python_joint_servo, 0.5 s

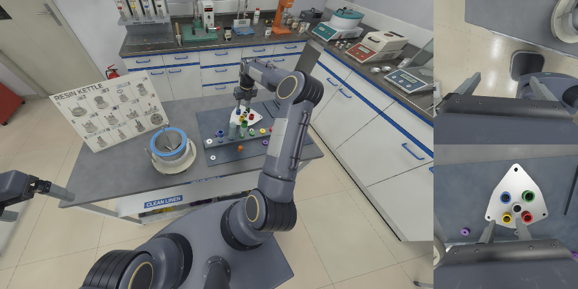R joints 21 42 10 59 -27 76 -1, 574 -399 116, 0 1 -100, -11 -99 -1, 43. L joints -22 -19 -20 106 -26 93 2, 271 339 286, 0 0 -100, 0 -100 0, 110. Torso joints 486. Base. Head -22 55. Camera 39 -27 659, 53 -21 -82, -37 -93 0
right.servo_j([0.359, 0.733, 0.178, 1.034, -0.465, 1.325, -0.018])
right.gripper.move(0.043)
left.servo_j([-0.382, -0.331, -0.347, 1.843, -0.461, 1.625, 0.031])
left.gripper.move(0.110)
torso.move(0.486)
base.move(0.000, 0.000, 0.000)
head.move(-0.384, 0.960)

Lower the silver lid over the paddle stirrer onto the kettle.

right.servo_j([0.402, 0.799, 0.161, 0.919, -0.459, 1.345, -0.068])
